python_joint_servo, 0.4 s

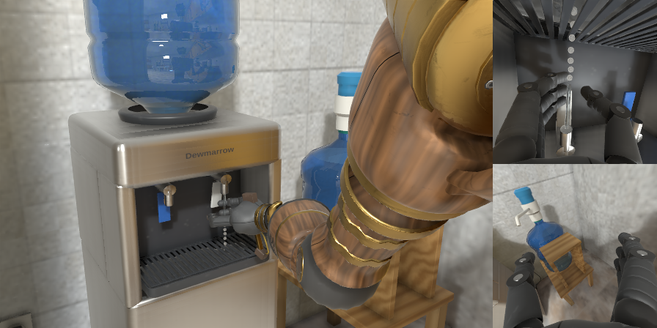R joints 23 -9 106 -7 -55 94, 747 -191 993, 96 0 -27, -3 -99 -12, 126, tips 0 -75 145, 23 74 147, 0 74 147, -23 74 147. L joints 35 5 46 -75 -43 -2, 786 451 764, 66 71 -24, -73 68 0, 18, tips 0 18 145, 23 -17 146, 0 -17 146, -23 -19 148. Torso joints 668. Camera -162 363 1160, 96 2 -27, 3 -100 0
right.servo_j([0.400, -0.153, 1.852, -0.117, -0.955, 1.640])
right.gripper.move(0.126)
right.move_thumb(0.000, -0.075, 0.145)
right.move_index(0.023, 0.074, 0.147)
right.move_middle(0.000, 0.074, 0.147)
right.move_ring(-0.023, 0.074, 0.147)
left.servo_j([0.607, 0.080, 0.807, -1.314, -0.751, -0.033])
left.gripper.move(0.018)
left.move_thumb(0.000, 0.018, 0.145)
left.move_index(0.023, -0.017, 0.146)
left.move_middle(0.000, -0.017, 0.146)
left.move_ring(-0.023, -0.019, 0.148)
torso.move(0.668)

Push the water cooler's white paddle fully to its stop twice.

left.servo_j([0.541, 0.053, 0.917, -1.291, -0.785, -0.088])
left.move_thumb(0.000, 0.019, 0.145)
left.move_index(0.023, -0.016, 0.146)
left.move_middle(0.000, -0.016, 0.146)
left.move_ring(-0.023, -0.018, 0.147)
